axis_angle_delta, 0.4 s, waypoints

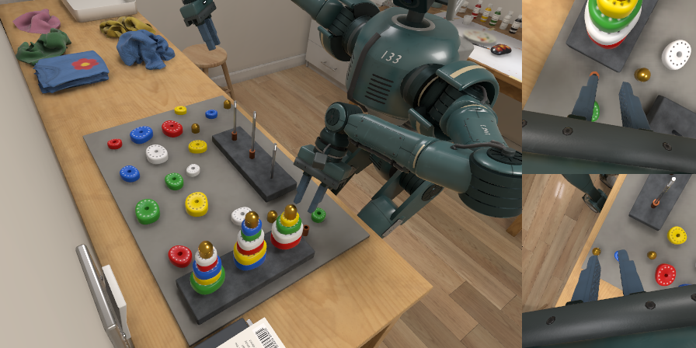R 445 -294 255, -33 25 -91, 62 79 -1, 24. L 383 217 96, 36 18 -92, 46 -89 1, 29. Base. Camera 717 672 700, -31 -65 -69, -93 37 6

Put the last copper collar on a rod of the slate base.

right position: 0.0 0.0 0.0
left position: -0.3 2.2 -2.4; rotation: 0.67 -0.74 0.00 0.5
base: 0.0 0.0 0.0
